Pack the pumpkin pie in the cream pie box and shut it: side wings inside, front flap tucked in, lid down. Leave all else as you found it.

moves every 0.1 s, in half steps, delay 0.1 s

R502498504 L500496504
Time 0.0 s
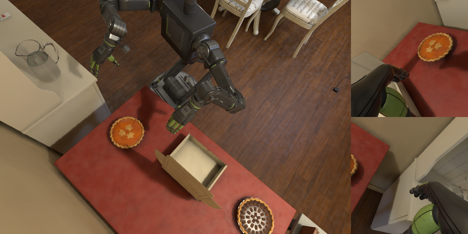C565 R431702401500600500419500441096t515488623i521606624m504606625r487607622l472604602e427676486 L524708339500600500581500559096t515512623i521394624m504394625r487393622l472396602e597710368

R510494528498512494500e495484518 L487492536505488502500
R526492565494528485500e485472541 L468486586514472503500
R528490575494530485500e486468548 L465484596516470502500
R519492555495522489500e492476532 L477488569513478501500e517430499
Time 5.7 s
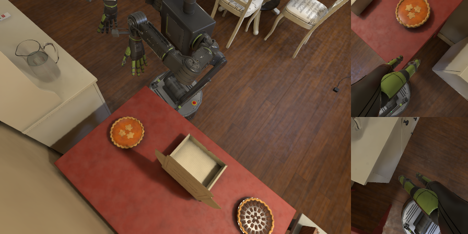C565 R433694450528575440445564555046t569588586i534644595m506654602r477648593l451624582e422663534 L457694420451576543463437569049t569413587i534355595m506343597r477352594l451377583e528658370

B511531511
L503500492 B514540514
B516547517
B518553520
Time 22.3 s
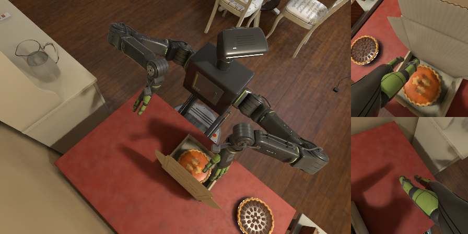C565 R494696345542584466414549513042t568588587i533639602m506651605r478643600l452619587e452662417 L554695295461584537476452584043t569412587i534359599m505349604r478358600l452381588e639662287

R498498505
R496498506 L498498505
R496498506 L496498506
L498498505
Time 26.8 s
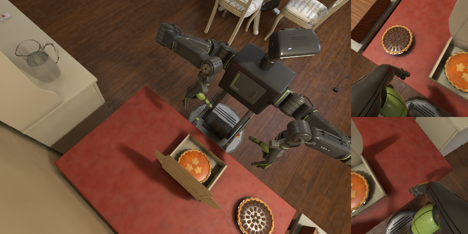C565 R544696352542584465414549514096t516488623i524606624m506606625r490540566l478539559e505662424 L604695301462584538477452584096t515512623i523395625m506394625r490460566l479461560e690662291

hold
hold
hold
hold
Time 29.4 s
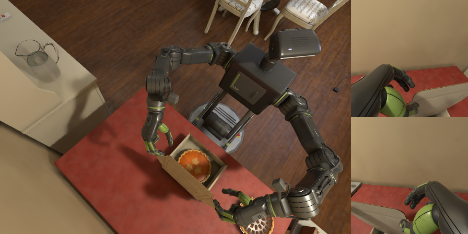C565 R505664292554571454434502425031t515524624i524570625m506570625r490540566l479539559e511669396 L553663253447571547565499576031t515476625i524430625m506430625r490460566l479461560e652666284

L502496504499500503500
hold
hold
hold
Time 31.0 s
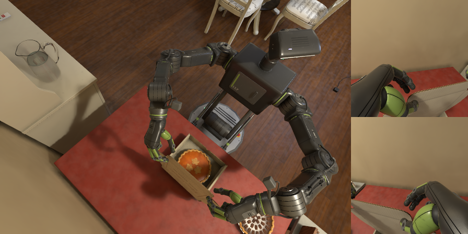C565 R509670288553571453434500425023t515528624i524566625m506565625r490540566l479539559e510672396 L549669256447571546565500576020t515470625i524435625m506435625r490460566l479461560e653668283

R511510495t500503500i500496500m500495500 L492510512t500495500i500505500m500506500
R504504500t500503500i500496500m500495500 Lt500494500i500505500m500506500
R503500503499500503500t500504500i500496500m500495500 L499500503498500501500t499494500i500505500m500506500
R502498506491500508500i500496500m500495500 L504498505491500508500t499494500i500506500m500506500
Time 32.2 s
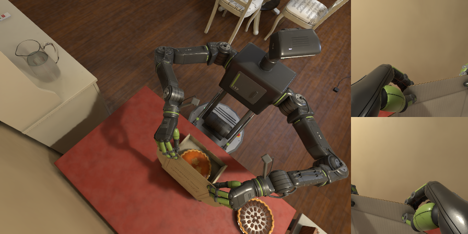C565 R515674290530562427442451435000t516539624i524555626m506552625r490540566l479539559e502684411 L550673262424562521557548566000t516458624i524443626m506447625r490460563l479461557e672678281

R501518497488506523500t500518492r500500497 L496518506475496507500m499508496r500500497l500500498
R493520490494510520500i497486495r500500497l501501497 L488522498478492501500t500481492l500500498
R488524483499512518500t499517493m499490495r500500497 L482524493481490497500t499482492i496516493r500499497l500499498
R479528472506512515500r500500497l501501498 L473528483484488494500
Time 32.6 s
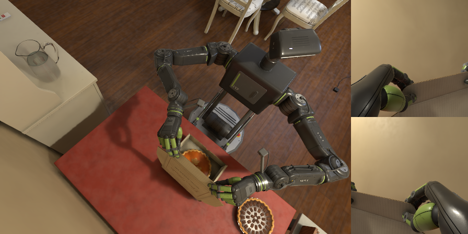C565 R516675290515557419451434444000t518541623i524556626m506551625r490540562l479540555e502691411 L550674262418557504549566557000t517456624i525441626m506446625r490460559l479460554e674683281

R470532461509514511500i496485494m500489494r500500497l500500498 L463532470489488490500t498484493i496518493m499511495l500499498
R456536445513514510500t498514494l500500498 L450536454492486486500t498485494m499512494r500499499
R451538438515514509500t497513495m499487493r500501497l500500498 L445538448493486483500t500483492i497515495l500499499
R466532456511510504500 L458534464
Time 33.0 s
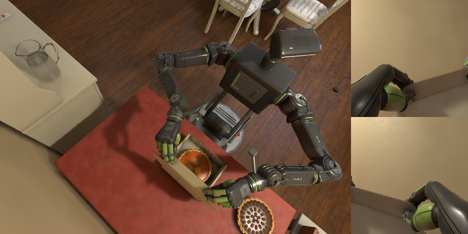C565 R509677283503561421452431445000t518542623i523555626m508554626r491540559l479540553e504689403 L544676255421561491547569555000t516455623i525442626m505443626r490459557l478459551e665683280

R483520481i498488495m498484492l500501499 Lt502481491i497511496r499499499
Rt500516494m503485492r499501499
L498510505
Rt499518493i499491496r499501499l500501499
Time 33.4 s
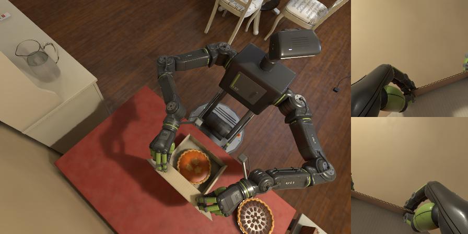C565 R506679279500563423452432445000t516540624i522552625m509553626r490541557l479541551e505689401 L540678251423563489548568555000t515456624i525444625m505442627r490458556l478458551e663683280

hold
R498510501t499515494i499493497m496488493r500501499 Lt503483493i498507498m500512495r500499500
R503508507t499506498i499497499m498495498r500501500 L501510508t501494498i499503499m500505498
R510508513t500499500i499500500m501500500r500500501l500499501 L509510516t500501500i500499500m500499500r500501500e509494500
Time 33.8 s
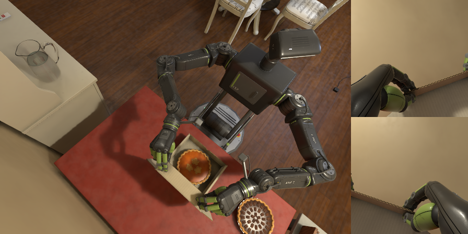C565 R507679279499563423452432445000t515540624i523553625m507554626r490542556l478542551e505689402 L541678252423563489548568555000t516457624i525444626m506442627r490457556l478458551e663683280

R512514519t500496500i500502500m502502500 L512516523t500503500i500497500m499497500r500501500e518500501
R516520521t500495500i500504500m501503499r500499500 L515522524t500505500i500496500m499496500e520512500
R518526522t500484501i501516500m501512498r500499502l500500502 L517526523t500517500i501485499m500488498r500501502l500501503
R518524522t500488500i500517499m499516498r500497504l501499503 L517526523t500516500i500485499m500490497r500501506
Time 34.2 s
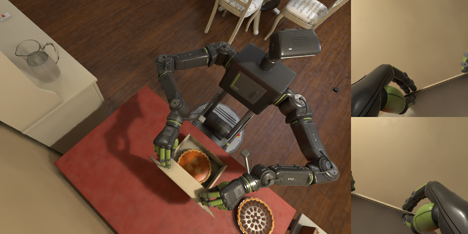C565 R510682284499563422452432445015t516532624i524561626m510564626r490541557l478541552e503691405 L545680257423563489548568555016t515464624i525436626m505430627r490459557l478459552e668685280

R518524521t500492500i500515498m497512497r500499506l501498504 L516526521i499487498m501494497l501502506
R514522518i499509498m495505498l501499505 L515522520t500505500i497494499m501501498
R510522513m495499499r500500502 L511524515m501507498r500500502l500500503
R504526509i500501500m496494500r500500502l500500503 L505528511i498502500m500512498r500500502l500500502
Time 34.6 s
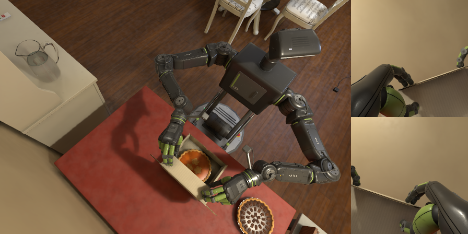C565 R514684288499563422452432445039t515524624i523576624m508581624r490540563l479539557e503694408 L548683260423563488548569555041t515475624i524422624m507416625r490459562l479461557e671687280

R498528505i500496501m497490500r500500502 L501528506i499504500m499516498r500500502
R494526502i501494501m498486499r500500502 L498526505i500505501m498520498r500500502
R487514501i500494501m498483499r500500502 L497514499i501506501m498523497r500500502
R483494501m499486499 L502494488m499517497
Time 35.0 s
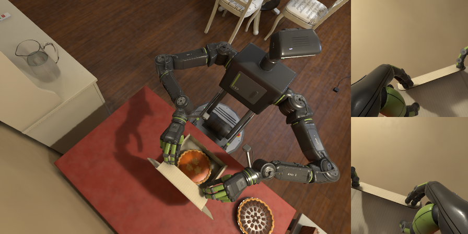C565 R514688289499563423452432445032t515524624i524571625m505571624r490540565l478539559e502696409 L549687261424564489548568555032t515476624i523427625m506430624r490460565l478461559e673690280

R482474508m499492499 L511474484
R480466515 L518466481504500498500m500504500
R472464525507498491500m500498500 L527462477511502495500m500496502
R466466537512494477500m501501501 L538464473522504490500m500492503
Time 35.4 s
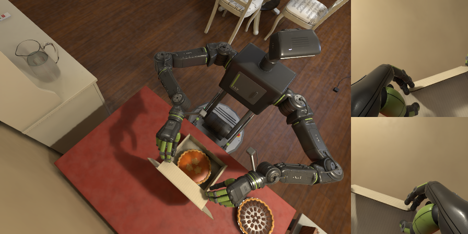C565 R510682292502565424450435443028t516524624i523570625m504564623r490540566l478539559e501691412 L553681257425566492550565558027t515476624i523430625m506438623r490460566l478461559e675684281

R464470542515492469500m502504501e494450542 L546470469530506489500m500492502e518472505
R464478544518490466500m502505501 L545476467536508489500m500495501e513484505
R460486539515490465500m501504501 L542492462538508488500
R448506531515492465500 L535506450537508490500
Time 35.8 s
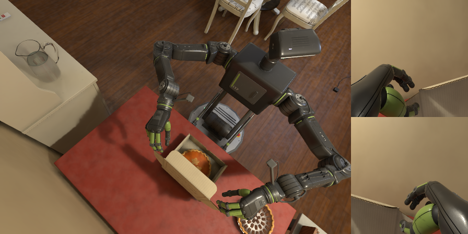C565 R502678301523571433440456433030t516524624i523570625m506569625r490540566l478539559e500683420 L562677250431571514559543568031t515476624i523430625m506430625r490460566l478461559e679679282

R440520522513494466500 L525522443535506491500
R439536511514494468500 L519538444533506490500
R454544505516496471500 L512544458530504489500
R472546501519498474500 L506546473529502485500
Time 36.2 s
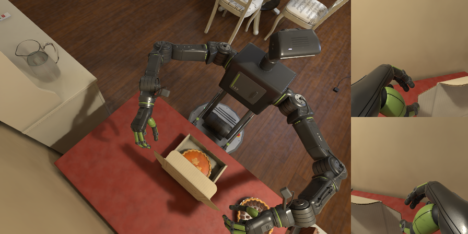C565 R491684304541570441436477427030t516524624i523570625m506569625r490540566l478539559e500685420 L567683240437570533564523573031t515476624i523430625m506430625r490460566l478461559e674682281

R487548501523498477500 L503548488526500480500
R494552501524500479500 L500552496523498477500
R496544500521500484500 L499546498518498481500
R498522501 L500522500509500490500
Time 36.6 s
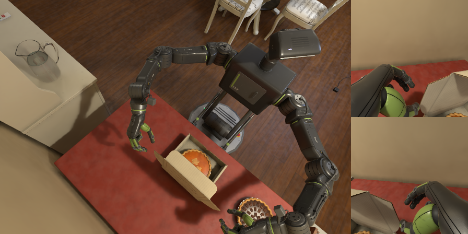C565 R488696304555570455434502425030t516524624i523570625m506569625r490540566l478539559e501687413 L567695238448570548566498575031t515476624i523430625m506430625r490460566l478461559e665683280

hold
hold
hold
hold
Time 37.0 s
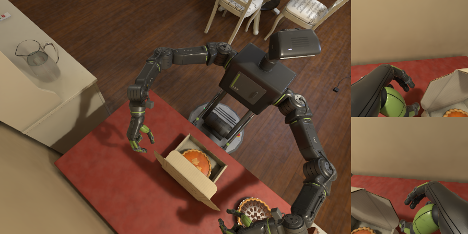C565 R489697304555571455434503425030t516524624i523570625m506569625r490540566l478539559e501687413 L567696238449571549566496575031t515476624i523430625m506430625r490460566l478461559e664683280

hold
L500498500
L500498500
hold
hold
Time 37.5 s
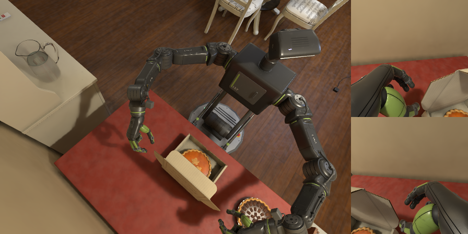C565 R488697304555571455434503425030t516524624i523570625m506569625r490540566l478539559e501687413 L567696237449571549566496575031t515476624i523430625m506430625r490460566l478461559e664683280

R507498497t499505500i500496500m500495500 L493498509t500496500i500505500m500504500
R517498488 L486498517
R529498476i500496500m500495500 L473498527i500505500m500505500e494492502
R537498471t500504500i500496500m500495500 L464498533t499497500i500505500m500505500
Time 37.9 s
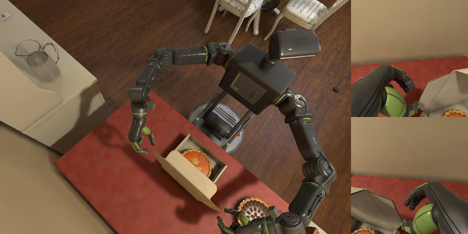C565 R492697301555571455434504425022t515529624i523566625m506564625r490540566l478539559e502687411 L564696240449571549566496575023t516472624i523435625m506434625r490460566l478461559e663682280

R537498471t500504500i500496500m500495500 L464496533i500505500m500505500
R531498476i500496500m500495500 L472496530t500497500i500505500m500505500
R520498487t500504500i500496500m501495500 L483496521t500497500i500505500m500505500
R508496499500504500500t500504500i500496500m501495500 L495498509500498500500t500497500i500505500m500505500
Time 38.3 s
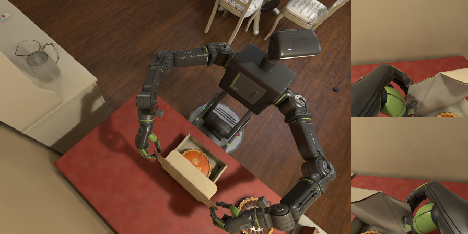C565 R498697295555571455434503425012t515533624i523561625m506558625r490540566l478539559e503686407 L558696246449571549566496575013t515469624i523441626m506440625r490460566l478461559e661681280

R505496507501514497500t500504500i500495500m500495500 L503498507503486501500t500497500i500505500m500505500
R507498512502528495500t500504500i500495500m500494500 L509496511504472500500t500497500i500506500m500505500
R513500516501542493500t500504500i500495500 L514496518507458501500t500496500i500506500m500505500
R519498518500550491500t500502500i500495500m500500499 L514496522509450500500m500504500
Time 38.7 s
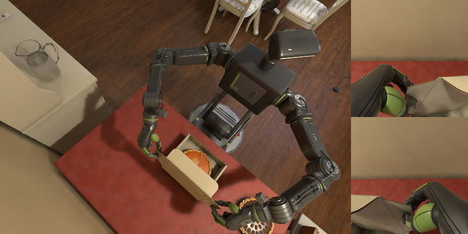C565 R499697297547569446421506439003t515536625i523555625m507553626r490540566l478539559e502683412 L559696247440570540550493586003t515465624i524447626m506446626r490460566l478461559e668679281

R523500518502554488500i500498500m499497499 L512496528511448500500i500502499m500501499e531464511
R526502515503552488500t502509497i499497498m499493497r500500499 L509496531511448500500t501491497i499504498m500505497r500500498l501500499e515464509
R529500511504552489500t503517494i499495497m499488495r500500497l501500497 L507498532511450500500t503484494i498507496m499510494r500500497l501500497e503470507
R534500507502552490500t505521491i498493496m499485492 L504498533512450502500t504482493i498507496m499513493r500500497
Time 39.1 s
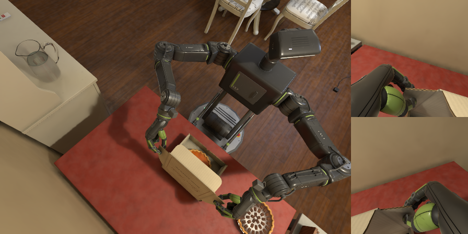C565 R503697299528567431404514475000t513538624i523550624m507556627r490540565l479539558e502678413 L561696252429568519513486598000t513462623i523452624m507444626r490460564l479461558e673672283

R537500504502550490500t506520492m498483491r500500497 L496496537511450500500t505483494i498508497m498515493r500500497l501500497
R539498500502546490500t507517493m496482490r500500497l501501498 L491496539511452500500t506484494m498516492r500500497
R541498495502544490500t508514495i499493497m494480489l501501498e527474441 L484496539509456500500t508486495m499518491r500500497l500500498
R543500488502540488500t510511496r500500497l500500498e531474436 L480498539509460500500t510486495m502516492r500500497l500500498
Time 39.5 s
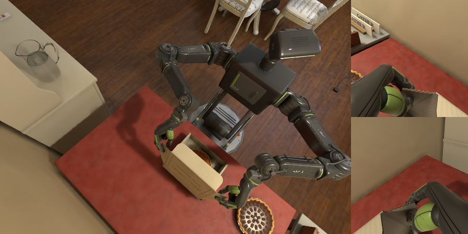C565 R508697301505567426403520511000t510545621i523552624m511558628r490540561l479540555e506673404 L561696256426567496477480595000t510460622i524451625m501444626r490460561l479461555e667667283

R542500482502538488500t507513495i499493497m495483492l500500498 L477498536511460500500t510486495i497509496m504517492l500500498
R538502481502536490500t506514494r500501497l500500498 L477498532511462500500i495514493m503513493r500499497l500499498
R533502481503530492500 L476498530509470500500e438478512
R530504485501522493500t505515494m495485494r500501498l500501498 L475500533507480501500t503484494i495516493m498512494l500499499e450482511
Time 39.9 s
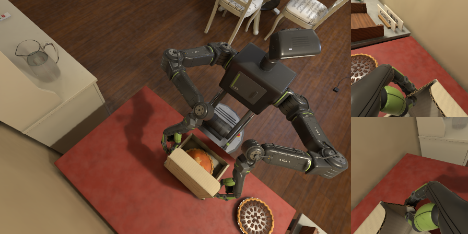C565 R512696298490567426410525535000t512543622i524554625m510557627r490540558l479540553e511670395 L559696260429567480452475584000t516461623i524447626m507446625r490459558l479460552e658664284

R534510494498508496500 L482506538503494501500e472492506
R538514503496496502500t503518492i497489496m496487494r500501499 L491510545500506504500m499512494r500499499l500499499
R542520512493490503500 L497514549497510508500t501483493i499514494m497512494
R544526516491488504500t504517493i497488496m498483492r499501499l500501500 L500520550495512509500
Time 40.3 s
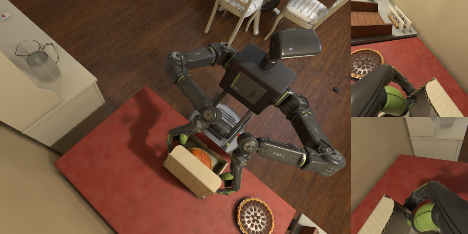C565 R517697299483565426413525542001t513542623i524557625m508558628r490541557l478541551e514669390 L560697265429565473446475581002t517461623i521444627m509444626r490459557l478459551e653661286

R543532518491488504500 L504526550496514511500r499498499
R543536518493486503500 L508530549496516511500
R540538517493486503500r500502499 L508536549495516509500e520542485
R540544517492484501500 L505542548495516509500e516572478
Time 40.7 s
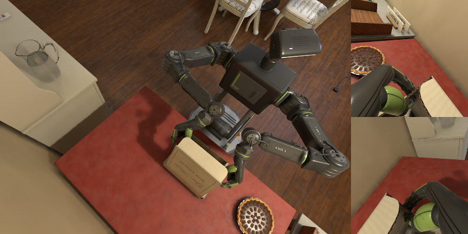C565 R524701306480556419409521537002t514541623i524558626m511559628r490542556l478542551e511672394 L565700272423556470451479585003t516459622i524441627m508441627r490457556l478458551e660666283

R538548516492484501500 L506546543497518508500e515592478
R535552515493484503500 L505550541497518508500e516594482
R532554512493484503500 L504552535498516510500e519588488
R526552510494484501500e492518508 L505552531499516507500e523576492
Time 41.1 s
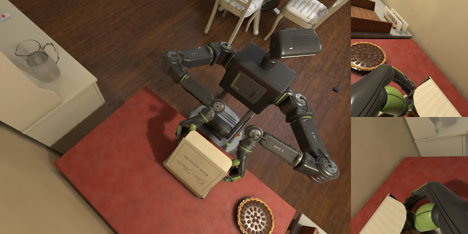C565 R528707312480548415407518532003t515542623i524559626m511560629r490543556l478542551e509675396 L570706278418549469456482588004t515459622i524439628m508440627r490457556l478458551e663680280

R516548513497486497500e493506514 L507546521502516504500e530554500
R508544514498486496500e491506519 L508542514503516503500e536536502
R504528505 L501526508e529520502
L494516507
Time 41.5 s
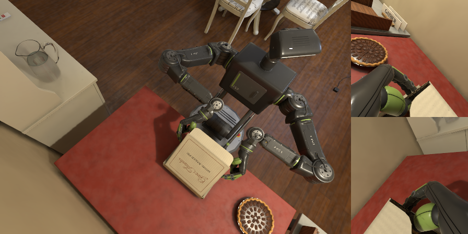C565 R530714317483543411405516526001t514542622i524558626m511560629r490543556l478542551e508676398 L575713280415543471461484591003t513459622i524441627m508440627r490457556l478458551e669692280

hold
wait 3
R504512494t503513495i498490496m495484492
R502512495507494495500t501505498i499496499m498494498
R503512497t500499500i500501500m500501500
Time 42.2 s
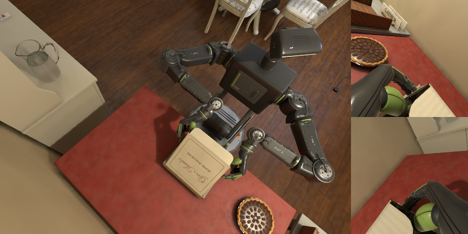C565 R530714317483543411405517526002t514542623i524557626m511560628r490543556l478542551e507676399 L575714280414543471461484591003t513459622i524442627m508440627r490457556l478458551e670693280

R504512498506494493500t500497500i500503500m501503500
R503514503508494492500t500496500i500504499m501505499
R507512510508494492500t500482501i500512499m500515497r500499502l500500502 Lt506485494i497517494m498518492
R513514516508494492500t501475501i499520498m497521495r500498506l501498505
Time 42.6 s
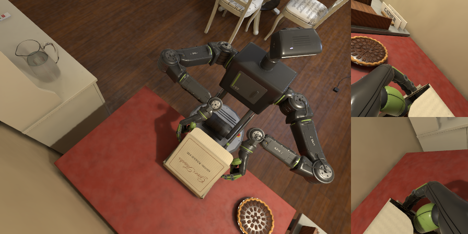C565 R531717317487547413405519524012t514537623i525563626m512565628r490543556l478542551e507677400 L574714280414543472462483591003t513459622i524442627m508441627r490457556l478458551e669693280

R515514520508494492500t501481501i498520498m494518496r500498504l500499503
R511510521508496492500i498511499m496505499r500498506l501498505
R505506522509496490500i500500501m498497501r500499505 Lt503481493i497511496m496513494
R490498522512494488500i501495501
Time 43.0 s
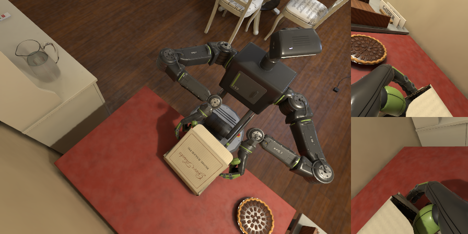C565 R533719321492551414405523522053t515516624i523584624m507584624r490541561l478540556e506677402 L573714281414544474463482591001t515461623i524446626m509444627r490457556l478458551e669693280

R476488526519494488500m500497501r500500502l500500502 L499504503503502497500t503482493
R465478535524492485500
R461470536529492485500r500500501
R462462532530492489500
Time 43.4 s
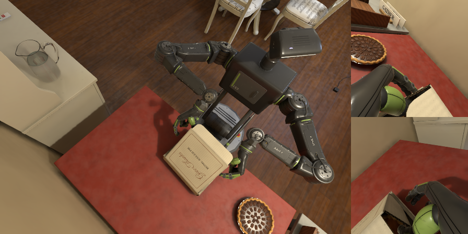C565 R529718328503565424407530521051t513513624i524579625m507579626r490540566l478539559e502673416 L573714281414544474463483591001t515461623i524445627m507444627r490457556l478458551e669693280

R472454521530490494500t503502501
R489440505530478500500
R503426492533464505500t501500500
R514408481533446510500
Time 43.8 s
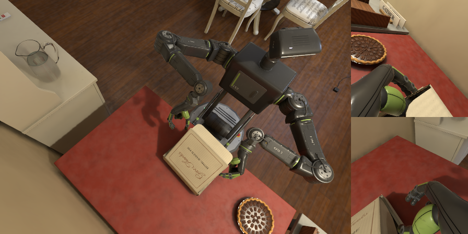C565 R524709332512578439406529518049t515515625i524579625m507579626r490540566l478539560e503668420 L573714281414544474463483591001t515461623i524445627m507444627r490457556l478458551e669693280

R519402474533432512500
R521416469532428514500
R527440462531426515500
R535470450525426517500
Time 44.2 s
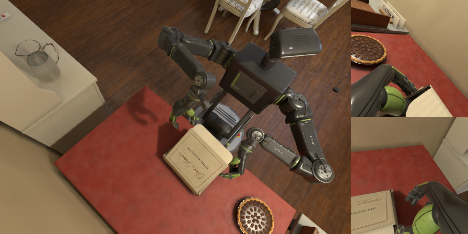C565 R529689326527593475406520474049t515515624i524579625m507579626r490540566l478539560e509657411 L573714281414544474463483591001t515461623i524445627m507444627r490457556l478458551e669693280

R544494435520426520500
R553508422515424524500
R559510415509426525500 Lt503482493m499512494
R555512421502440521500
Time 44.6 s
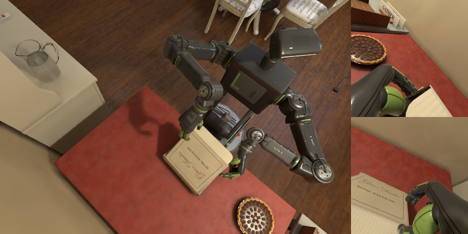C565 R538689312518598503431515429049t515515624i524579625m507579626r490540566l478539560e517657394 L573714281414544474463483591001t515461623i524446627m507444627r490457556l478458551e669693280

R548516435500458515500
R540520461501476508500
R536522482
R538526501501500497500e511502491
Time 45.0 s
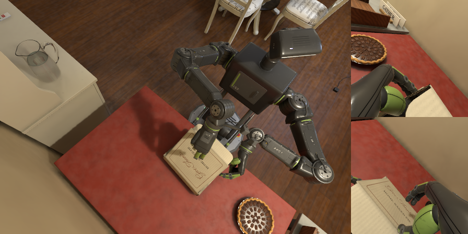C565 R548692300507599509452511413049t515515624i524579625m507579626r490540566l478539560e523658384 L573714281414544474463482591001t515461623i524446627m508444627r490457556l478458551e669693280

R538528512502502495500
R524516511
hold
hold
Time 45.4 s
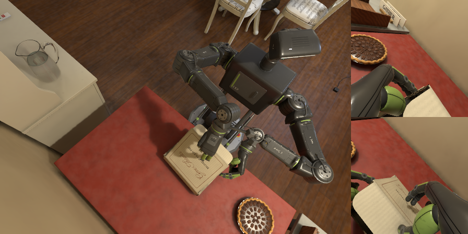C565 R554697301509599510452513413049t515515624i524579625m507579626r490540566l478539560e524658383 L573715281414545474463482591001t515461623i524446627m508444627r490457556l478458551e669693280

hold
R499502503500500500500
R500502504500502500500 L500500504502506499500t501490496i499505498m498506497
R500500509500506500500 L500500511502514499500t500499500i500501500m500501500e521510504
